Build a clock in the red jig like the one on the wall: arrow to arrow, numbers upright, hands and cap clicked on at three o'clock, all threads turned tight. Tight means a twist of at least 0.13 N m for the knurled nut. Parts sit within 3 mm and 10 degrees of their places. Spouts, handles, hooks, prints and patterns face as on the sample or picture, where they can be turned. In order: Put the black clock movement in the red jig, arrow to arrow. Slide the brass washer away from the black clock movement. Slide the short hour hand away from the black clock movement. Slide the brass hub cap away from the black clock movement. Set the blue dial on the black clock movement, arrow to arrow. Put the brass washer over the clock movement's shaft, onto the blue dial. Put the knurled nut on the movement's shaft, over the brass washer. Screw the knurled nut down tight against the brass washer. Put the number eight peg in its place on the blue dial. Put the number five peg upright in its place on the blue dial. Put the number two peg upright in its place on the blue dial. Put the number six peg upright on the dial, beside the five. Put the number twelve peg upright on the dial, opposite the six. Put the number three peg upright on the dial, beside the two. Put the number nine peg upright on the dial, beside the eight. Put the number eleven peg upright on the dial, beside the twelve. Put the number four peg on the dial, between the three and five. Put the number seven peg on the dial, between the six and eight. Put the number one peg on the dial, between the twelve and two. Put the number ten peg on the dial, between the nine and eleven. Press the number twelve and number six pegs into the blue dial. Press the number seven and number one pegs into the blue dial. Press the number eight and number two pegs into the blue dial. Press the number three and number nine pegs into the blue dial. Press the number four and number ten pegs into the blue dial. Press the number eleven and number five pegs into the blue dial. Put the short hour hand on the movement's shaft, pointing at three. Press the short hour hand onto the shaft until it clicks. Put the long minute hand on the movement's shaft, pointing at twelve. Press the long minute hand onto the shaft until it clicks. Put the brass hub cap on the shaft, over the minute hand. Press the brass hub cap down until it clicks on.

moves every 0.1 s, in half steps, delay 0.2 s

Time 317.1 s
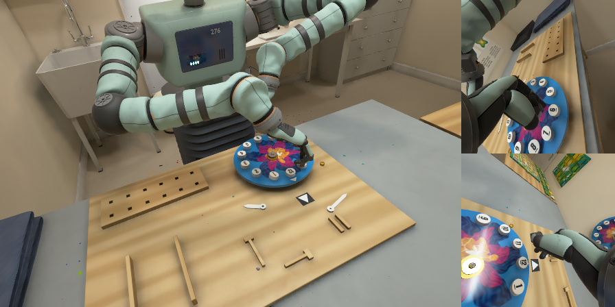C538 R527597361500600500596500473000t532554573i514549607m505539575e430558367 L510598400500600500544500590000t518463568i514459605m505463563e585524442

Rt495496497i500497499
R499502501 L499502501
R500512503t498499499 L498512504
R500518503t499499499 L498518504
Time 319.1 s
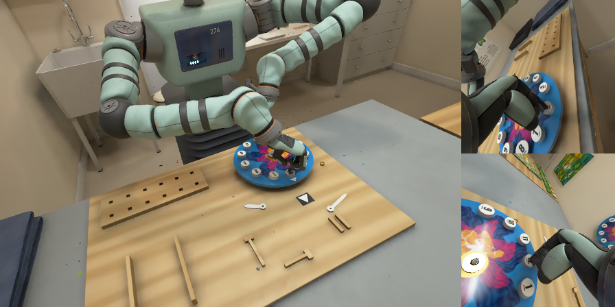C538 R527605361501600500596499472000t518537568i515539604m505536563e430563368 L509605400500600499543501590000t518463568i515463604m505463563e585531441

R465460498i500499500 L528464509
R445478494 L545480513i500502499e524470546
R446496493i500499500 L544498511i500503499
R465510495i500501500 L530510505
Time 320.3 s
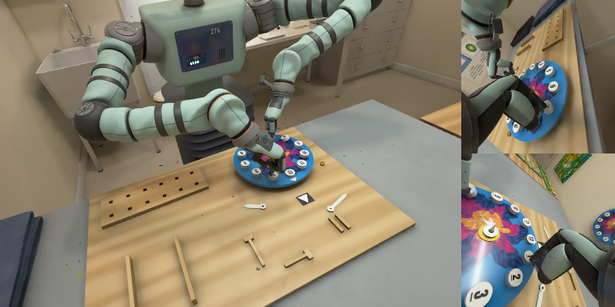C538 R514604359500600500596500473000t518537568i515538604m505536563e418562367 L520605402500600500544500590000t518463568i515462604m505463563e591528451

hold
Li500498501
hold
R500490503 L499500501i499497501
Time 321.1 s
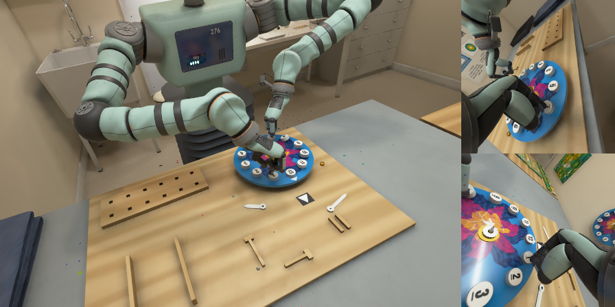C538 R515602359500600500596500472000t518537568i515538604m505536563e418561367 L520604402500600500543500590000t518463568i515460604m505463563e591527451

R501512504 L497504503i500499500
R499516501 L499514501i500501500
R499520501 L499520501
R500520503 L499518501
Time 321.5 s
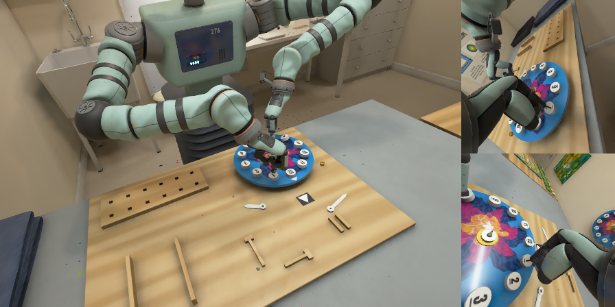C538 R516604360500600500596500473000t518537568i515539604m505536563e419562367 L520604402500600500544500590000t518463568i515459605m505463563e591528451

R500518503 L500522506i500499500
R499520501i499502501 L500524506
R499520501 L501524504i499497501
Li499495502
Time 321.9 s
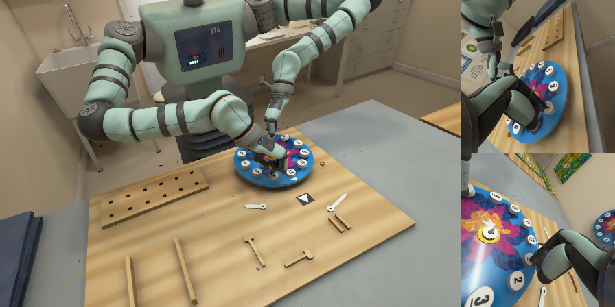C538 R516605359501600500596499472000t518537568i515537603m505536563e420563368 L520605401500600499543501590000t518463568i515463603m505463563e591529451

Ri499504501
Ri499506502 Li498490504
R496516501i499506502 L503514506i498489504
R496502501i499505502 L503500506i498488505
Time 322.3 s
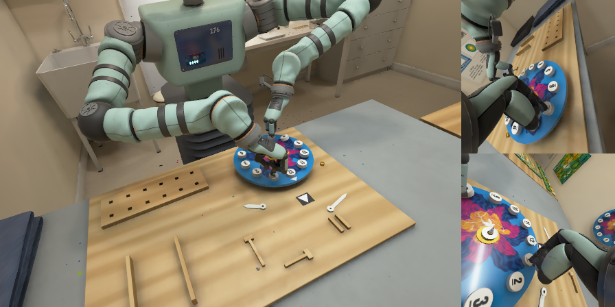C538 R516605359501600500596499472000t518537568i515536603m505536563e420563368 L520606401500600499544501590000t518463568i516468601m505463563e591529451

R493488504i499505502 L507484502i498487505
R484470507 L516468493
R471462513i499503501 L527462491i499497501
R454476521i500499500 L543476487i500504499
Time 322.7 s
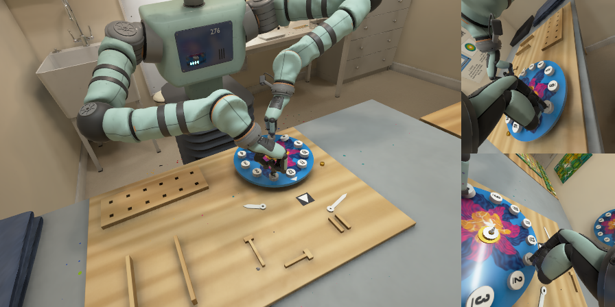C538 R515604360500600500596500473000t518537568i514541605m505536563e418561367 L521604401500600500543500590000t518463568i514456606m505463563e592526453

R453494523 L547494483e504480521
R467508515 L533506488i501504499
R484514507 L519514493
R494520503i500499500 L506520497
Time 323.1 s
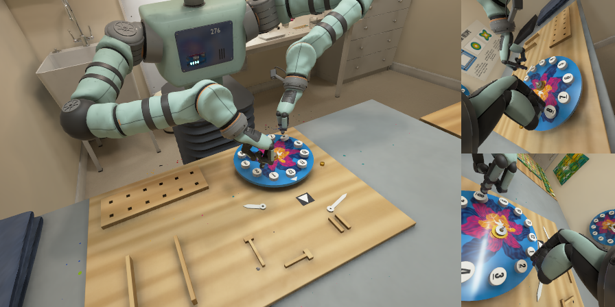C538 R507600363501600500596499472000t518537568i514541605m505536563e411560367 L529600398500600500544500590000t518463568i514458605m505463563e593521458

R499516501 L501516499
R499512501 L499512501
R499508501 L497508503
R499508501 L497506503
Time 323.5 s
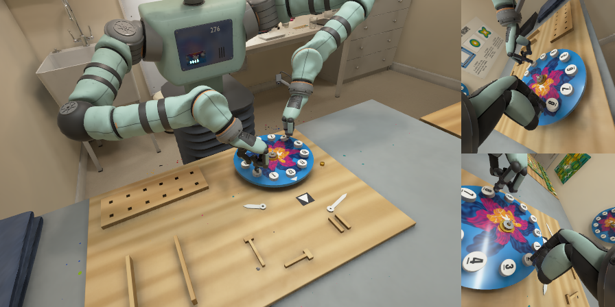C538 R506604363500600500596500473000t518537568i515540604m505536563e409562368 L532604397500600500543500590000t518463568i515460605m505463563e593524458

L497506503
Ri500502501
hold
Ri499503501
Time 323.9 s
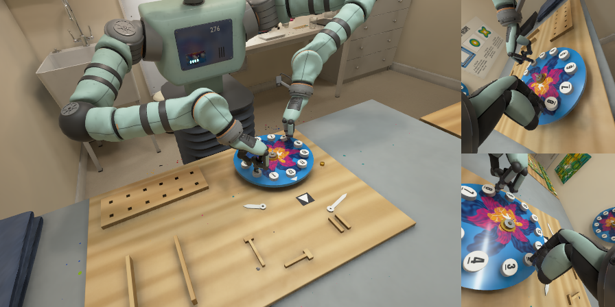C538 R506605363500600500596500473000t518537568i515538604m505536563e409562368 L532605397500600500543500590000t518463568i515460605m505463563e593524457

Ri499504501
L496498504i499500500
R499496501i499504501 L496486504
R499488501 L496474504
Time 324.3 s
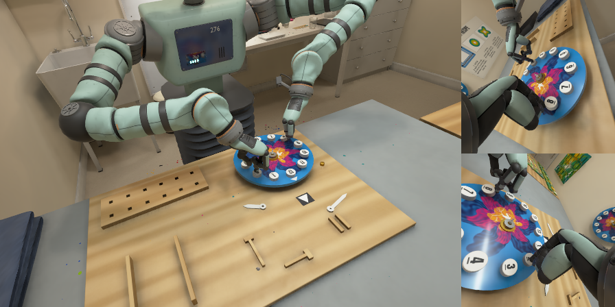C538 R506605363500600500596500472000t518537568i515539604m505536563e409562368 L532605397500600500543500590000t518463568i515460605m505463563e593525457

R499482501 L493480507
R497482503i500502501 L491498508
R497496503 L493510504i500501500
R499510501i500501500 L497514503
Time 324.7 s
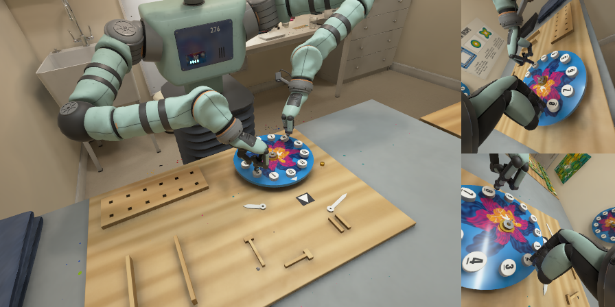C538 R505603363500600500596500472000t518537568i515540604m505536563e409561368 L531602398500600500543500590000t518463568i514459605m505463563e593523458

R500518500 L499518501
R500520503 L499522501i500499500
R500518503i500499500 L500522503
R499520501i500501501 L500522503
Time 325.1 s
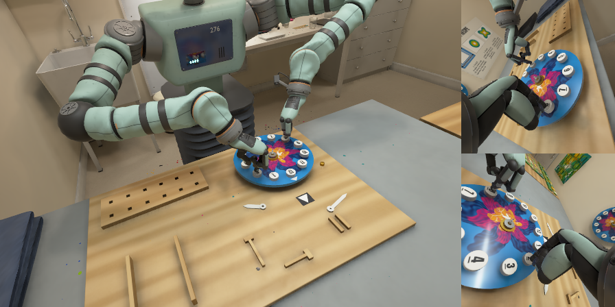C538 R505605363500600500596500473000t518537568i515540604m505536563e409562368 L531604398500600500544500590000t518463568i515461604m505463563e593525457

R499522501i500501500 L501524504i499495502
Ri499504501
Li499493503
Ri499503502
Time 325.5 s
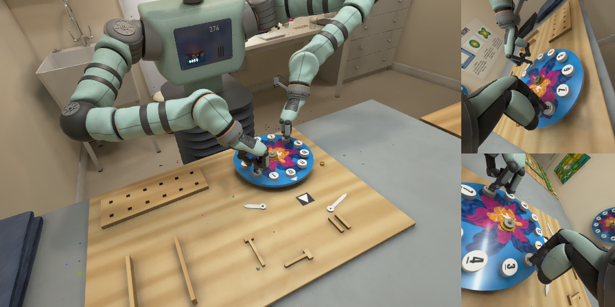C538 R506605363501600500596499472000t518537568i515537603m505536563e409563369 L530605397500600499544501590000t518463568i515465602m505463563e593526457

R494518503i499504502 L503520506i499492503
R494506503 L503508506i498491503
R496492504i499506502 L503494503i498490503
R493476510i499506502 L507478496i498491503
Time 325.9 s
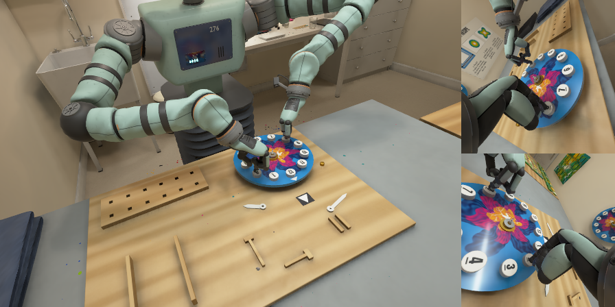C538 R506605363501600500596499472000t518537568i515537604m505536563e409563368 L530605398500600499543501590000t518463568i515464603m505463563e593526457

R485462519 L513464485i499492502
R471470536i500501500 L522470474i500502500
R465488544i500498499 L529488464i501505499
R474504533 L523504472e492492486
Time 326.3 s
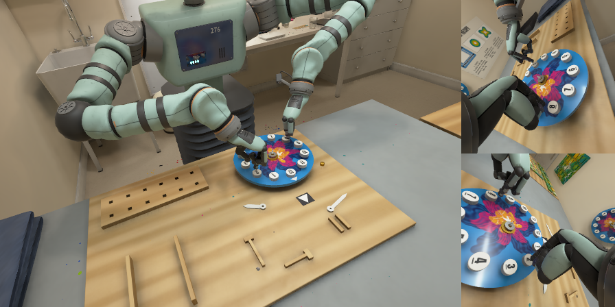C538 R503600366500600500596500472000t518537568i514543605m505536563e406559368 L533601395500600500544500590000t518463568i514455606m505463563e593521458

R485514517i500498500 L515512483i500502499
R494518505 L504518493
R498518504 L500518500
R500518503 L500518503
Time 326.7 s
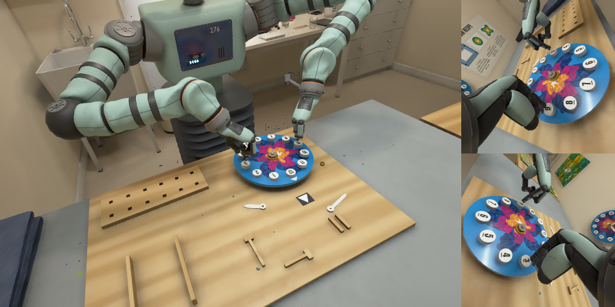C538 R498601372500600500596499472000t518537568i514541604m505536563e402560369 L537602390500600500544500590000t518463568i515460604m505463563e592520456

R499518501i500499500 L500518503i500499500
R499522501 L500520503
R499522501i500502501 L499522501i499496501
Li499495502
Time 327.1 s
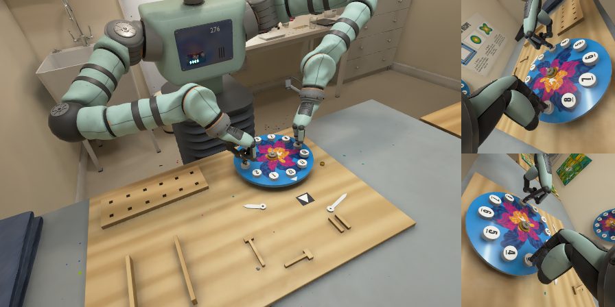C538 R498605372501600500596499472000t518537568i515537604m505536563e402563370 L538605389500600499544501590000t518463568i515463603m505463563e592523455

L500522503t500499500i499492503
Ri499504501
Li499492503
R499518501i499507502 L500520506i499493502
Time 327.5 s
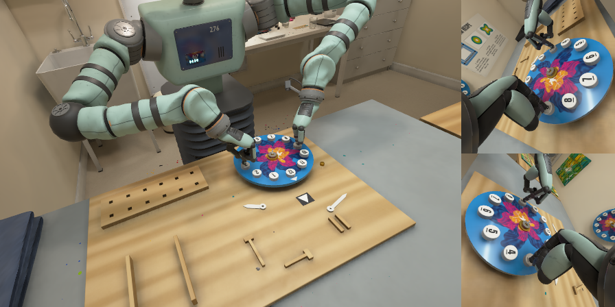C538 R499605372501600500596499472000t518537568i515536603m505536563e402563370 L537605389500600499543501590000t518464568i515465603m505463563e592523455

R499506501i498509503 L501508507i499492503
R497492503 L501494504
R497476511 L502478493i499493503
R495462524 L502464479i498493502
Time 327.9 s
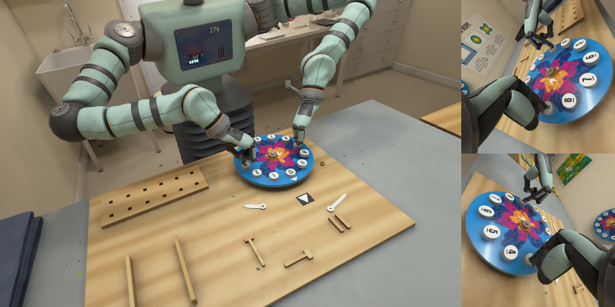C538 R498605372500600500596500472000t518537568i514540605m505536563e402562369 L538605389500600500543500590000t518463568i515461604m505463563e592523455

R492470544i500498499 L502470465i499500500
R490488553i501496499 L504488455i500502499
R493504542 L504504463e480494467
R497514523 L503512480
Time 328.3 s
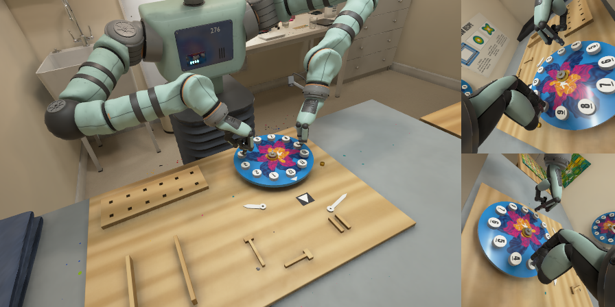C538 R497600380500600500596499472000t518537568i514542605m505536563e402560369 L539600382500600500544500590000t518463568i514458605m505463563e589518451

R498518510 L502516493i500501500
R498518504 L500518500i500502499
R500518503 L499518501i500501500
R500520503 L500520503
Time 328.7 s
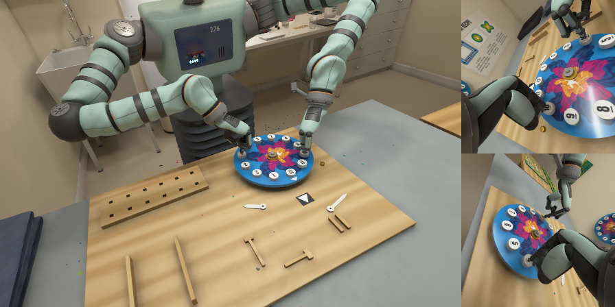C538 R497604383500600500596500472000t518537568i515541605m505536563e402563370 L539604378500600500544500590000t518463568i514460604m505463563e587519448

R499520501 L500520503i500498501
R497522500 L500522503i499497501
R497522500 L500522503i499496502
Li499495502
